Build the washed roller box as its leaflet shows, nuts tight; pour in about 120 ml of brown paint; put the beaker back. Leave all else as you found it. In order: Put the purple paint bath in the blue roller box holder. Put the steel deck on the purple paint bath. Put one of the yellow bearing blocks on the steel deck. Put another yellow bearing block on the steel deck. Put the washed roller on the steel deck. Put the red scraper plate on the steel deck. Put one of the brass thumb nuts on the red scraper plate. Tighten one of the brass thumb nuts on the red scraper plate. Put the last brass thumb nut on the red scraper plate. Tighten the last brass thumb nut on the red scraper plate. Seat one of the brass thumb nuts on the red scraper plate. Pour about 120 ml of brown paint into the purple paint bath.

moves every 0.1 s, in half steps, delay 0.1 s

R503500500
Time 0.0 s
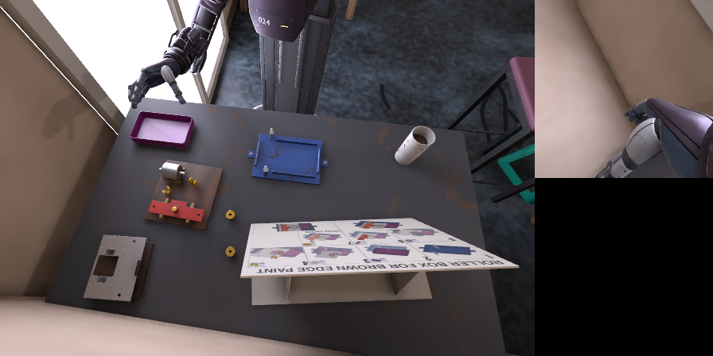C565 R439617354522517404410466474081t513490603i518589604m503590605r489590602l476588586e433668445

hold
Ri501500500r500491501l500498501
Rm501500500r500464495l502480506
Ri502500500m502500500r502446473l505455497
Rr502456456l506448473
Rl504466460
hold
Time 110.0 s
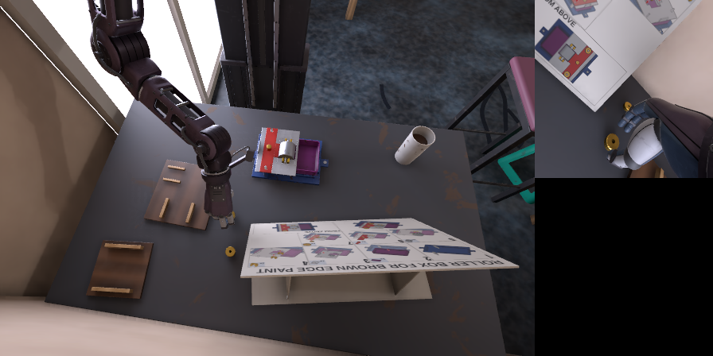C565 R474664303500600500505500400036t513515605i520563605m505564605r491534555l482533550e425596368

R503526500
R503522500
R503514500502500499500
hold
hold
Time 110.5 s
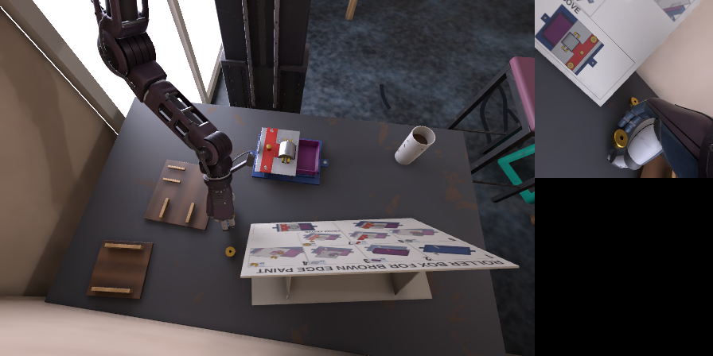C565 R474669303500600500505500400036t513515605i520563605m505564605r491534555l482533550e428597368

hold
Rt500513500i500488500m500488500
hold
Rt500512500i500488500m500488500
Rt500505498i500499499m500499499
Rt501514495i499496498m500496497r500500498l501500498
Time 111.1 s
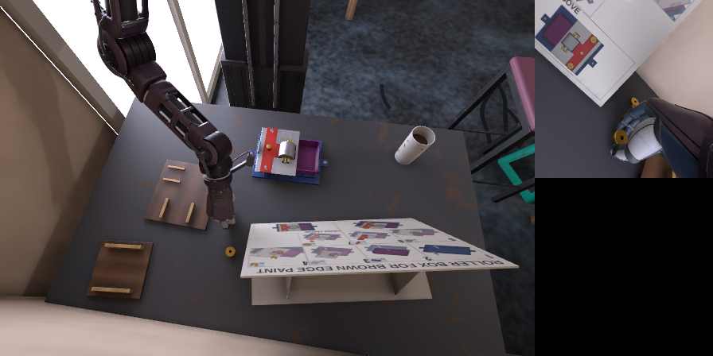C565 R474669303500600500505500400019t513523606i520554606m505555606r491534555l482533550e428597368

Rt502522491i498492496m500492495
R502494499m500490495r500500497
R502482499t502520492i498488496m500488495l501500498
R502466499t502520493r500500498
R501454502r500500498l500500498
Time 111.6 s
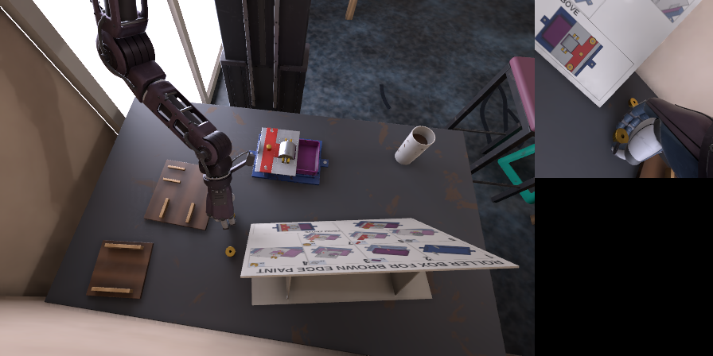C565 R474668303500600501505501400017t513526604i520555605m505556605r492534553l483533548e427596368

R501454502r500500498l500500498
R503462500
R502474499r500500498l500500498
hold
hold
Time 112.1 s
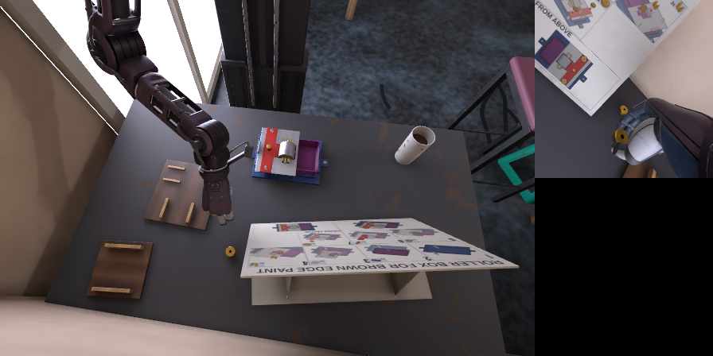C565 R474658303500600500505500400017t513525604i520554605m505555605r492534550l482533545e424595369

R503500500t502521492r500501498l500501499
hold
R503496500498498501500
R505484503498490501500
R508466509500482500500
R511450514500472500500
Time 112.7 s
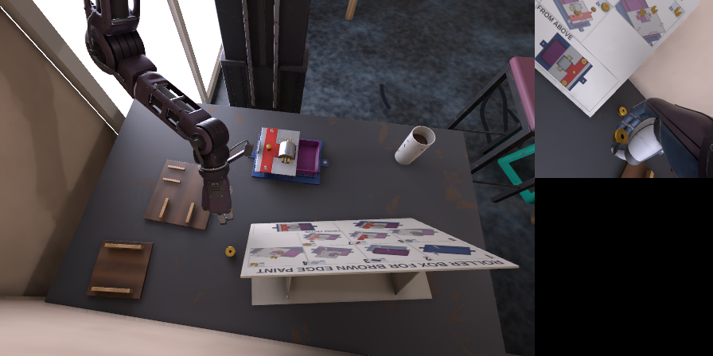C565 R475657303500600500507500400017t513525604i520554605m505555605r492535548l482534544e423595369

R517444517500464500500
R518448519500460500500e457470475
R518456519500458500500
R518466519502458499500
R516474520502458499500
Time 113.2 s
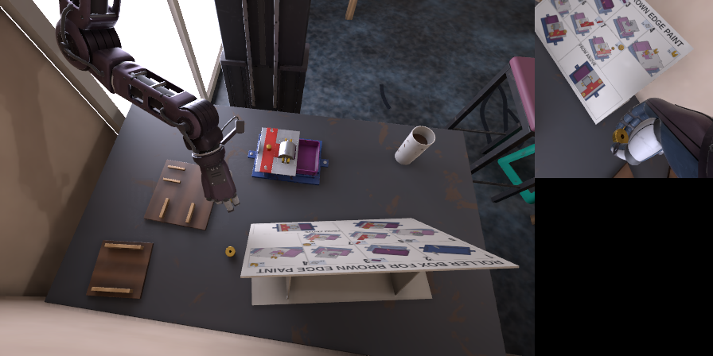C565 R477646307500600500532500405017t513525604i520554605m505555605r492535548l482534544e413589365

R516482520500458500500
R518486519500458500500
R518492519501460502500
R518496519501460502500
R518500522502458499500
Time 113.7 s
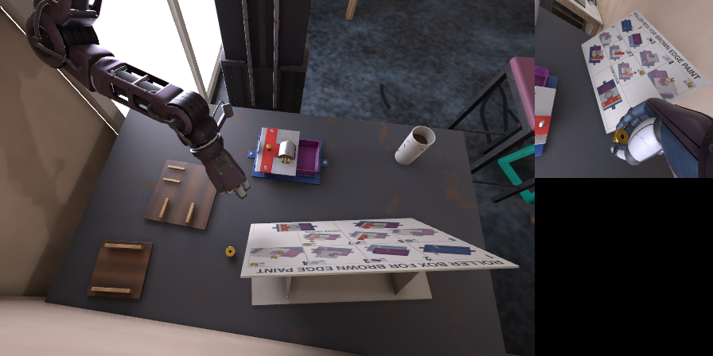C565 R482640312500600500566500425017t513525604i520554605m505555605r492535548l482534544e407583359

R516500520502458499500
R516500520500458500500
R516500520500458500500
R518500519500458500500
R518498519502460499500
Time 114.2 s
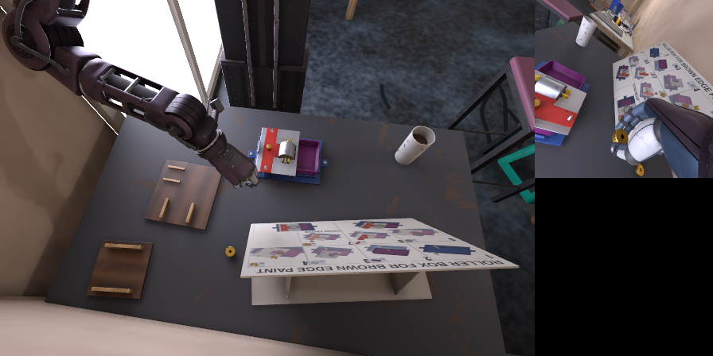C565 R485640317500600499588500453017t513525604i520554605m505555605r492535548l482534544e406577351

R518498519502458499500e507468451
R518500522500458500500e511466450
R516500520500458500500e517468451
R516500520501460502500
R516500520501458502500
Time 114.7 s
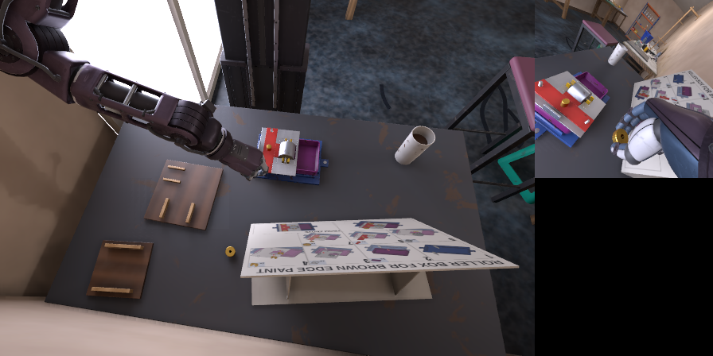C565 R489640322500600499599500487017t513525604i520554605m505555605r492535548l482534544e408570341

R518500522500458500500
R519504521500458500500
R519508521500458500500
R519516521500458500500
R518524522501458502500
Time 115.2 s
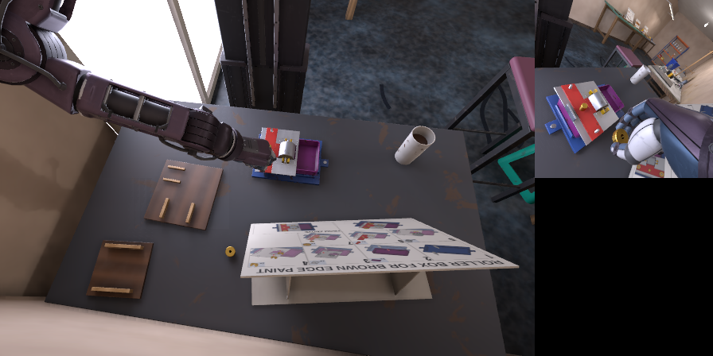C565 R493641327500600499598500519017t513525604i520554605m505555605r492535548l482534544e415565330

R516534520501460502500
R516540520500460500500
R515542519500466500500
R511538514500474500500
R508528509500484500500
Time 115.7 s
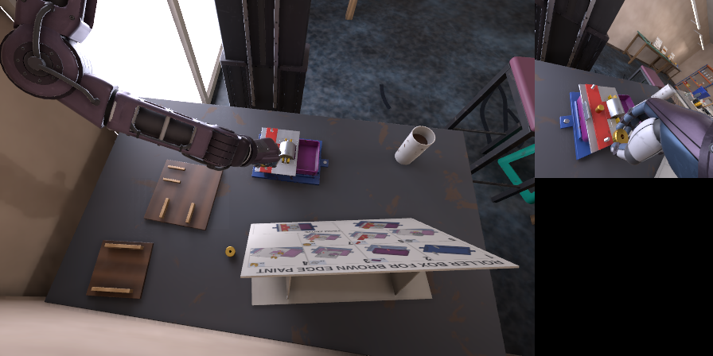C565 R497650332500600500584500554017t513525604i520554605m505555605r492535548l482534544e425569328

R507518505500490500500
hold
hold
R501500502
hold
hold
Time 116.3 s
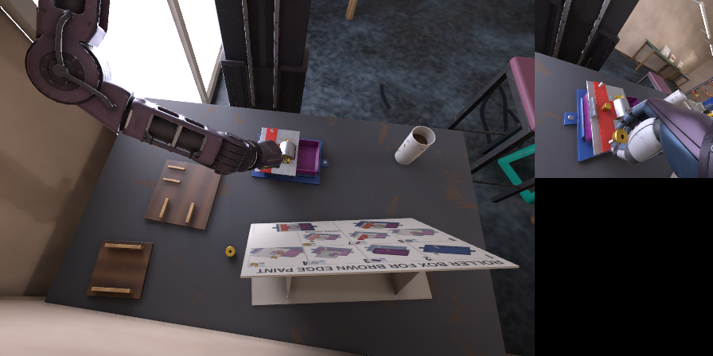C565 R497654333500600500580500560017t513525604i520554605m505555605r492535548l482534544e429572328

R501504502
R501508502
R503512500500498500500
R502514499
R503514500
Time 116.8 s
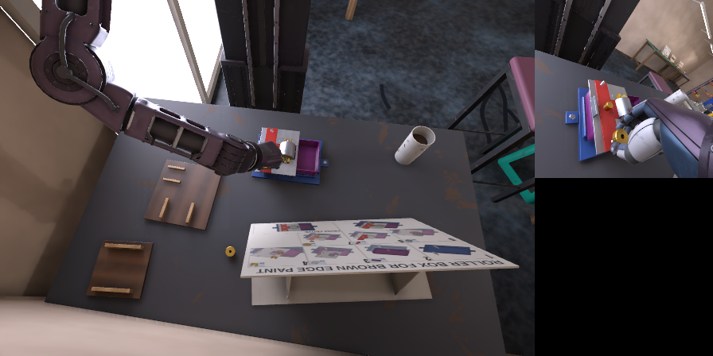C565 R497655333500600500579500561017t513525604i520554605m505555605r492535548l482534544e429573329

R501514502
R501508502
hold
R503502500
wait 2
R503500500t502518494i499492498m499492497r500501499l500501499
R504498502498506501500t501515496i500494499m499493498
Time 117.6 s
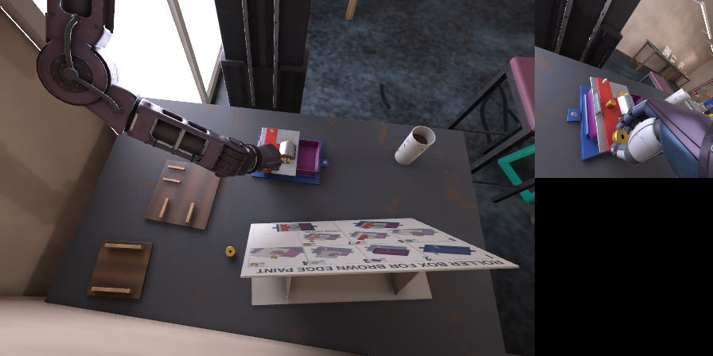C565 R497658333500600500579500561017t513525604i520554605m505555605r492535548l482534544e430574330

R503500500498536501500t501513496i500495499m499494498
R503500500498570501500t501511497m500495499r499501500
R504500502500590500500t501509498i499497499m500497499e445520547
R505498503500594497500t500507498
R507498502500596497500t501507498i499498499m500497499r500500501l500500501
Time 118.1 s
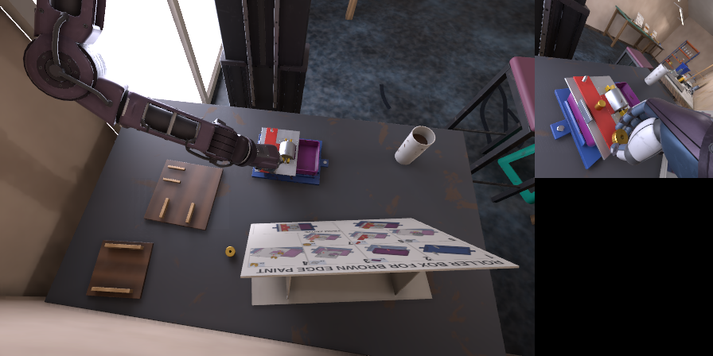C565 R497657333499600500596501527018t513524604i521554605m505555605r491536547l482535543e424575334

R506500501499604498500t501507499i499499500
R504500499497612500500t502511498i499498500
R502500499498620501500t503515496i499497499m500496498
R502500499498620501500t503513497m500497499r500500499
R500500497498620501500t503510497i500499499m500498499
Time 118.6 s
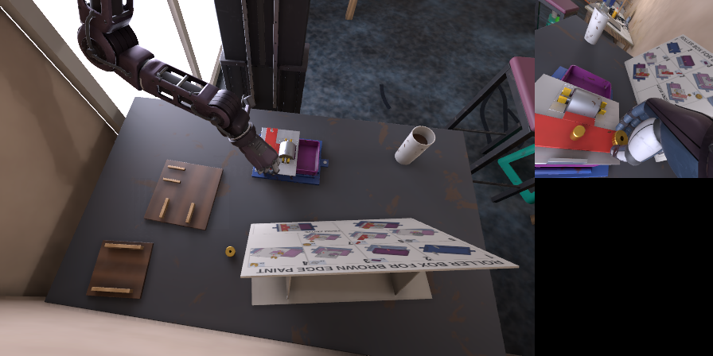C565 R498657333500600501576500435018t511523605i520553605m505554605r491536548l481535543e420594371

R500500497498622501500t503508498i500499500e623530637
R500500500500620503500r500500501
R500500500498612504500t502508498
R501502502498574504500t500503500i500499500m500499500r500499500
R503502500500524503500t499499500i500501499m500501500r500500499
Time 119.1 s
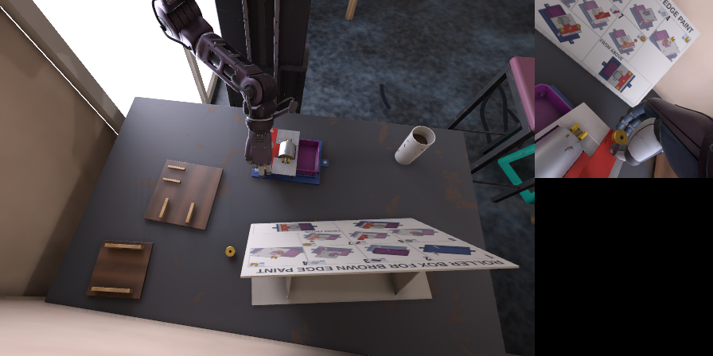C565 R498657333501600500489500401019t513523604i520555605m505555605r491536548l481535544e449601401

R502502499501462502500t500496500i500503500m500503500e452504479
R500500500500416500500t500495500i500503500m500503500
R500500500500390500500i500502500e365496418
R502500499500382500500t500498500i500501500m500501500r500500501l500500501
R502502499500380500500i500501500r500500503l501498502
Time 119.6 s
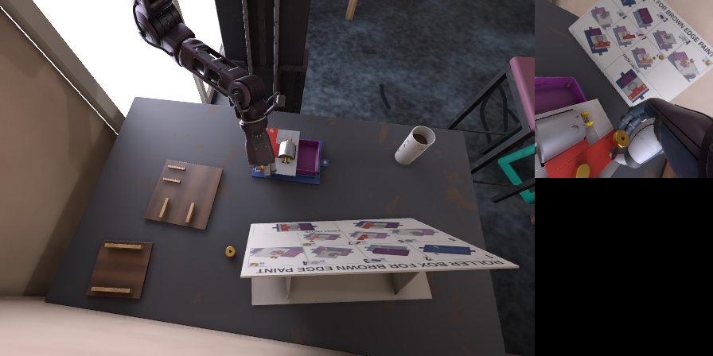C565 R498657333500600499538500407027t512519605i520558605m505559605r491536548l481535544e438600395

R502500499502380499500t501500500r500499503l500499502
R502500499503380500500i500501500m501501500r500498505l501498503
R499500498503388500500r500499504e462422318
R496500498503426500500i500501500r500499504l501500504
Rr500500502
